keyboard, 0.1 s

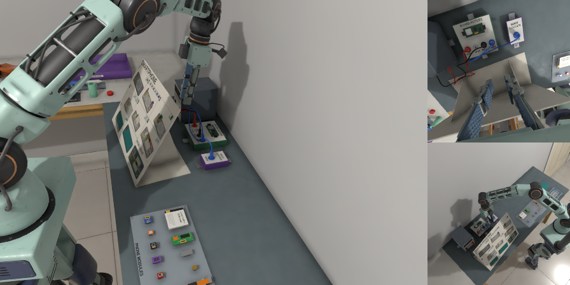R -56 467 876, -18 98 -6, 34 0 -94, 30. Base. Camera 702, 5 60 80, 100 -8 0

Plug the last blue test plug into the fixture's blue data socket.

esc
